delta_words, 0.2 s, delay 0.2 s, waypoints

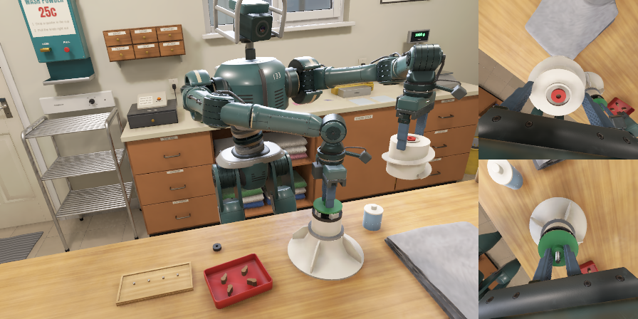R 209 483 725, -1 100 0, 6 0 -100, 22. L 433 337 772, 1 100 0, -76 1 -65, 93. Base. Camera 1508, -3 43 90, 100 7 0

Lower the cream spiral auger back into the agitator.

R down 3 cw 1 open 16 L right 0 close 8 B500500500
